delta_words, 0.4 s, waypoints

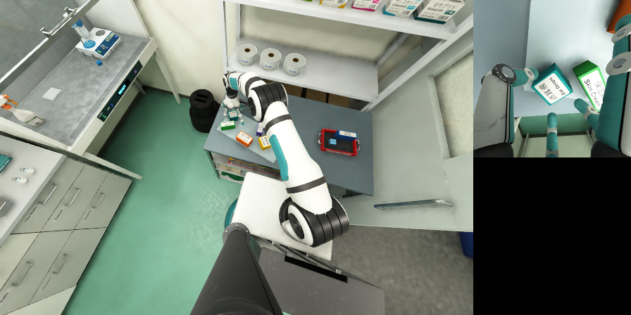R -22 855 651, 1 100 0, -97 1 -25, 79, tips 0 -47 147, 113 -36 129, 28 39 147, -28 38 147, -111 -36 131. Base. Camera 931, 0 93 36, 100 0 0

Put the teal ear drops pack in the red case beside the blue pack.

R left 2 down 4 tipaway 0 open 1t500501500i500500500m501500500r500501500l497499497 B500500500
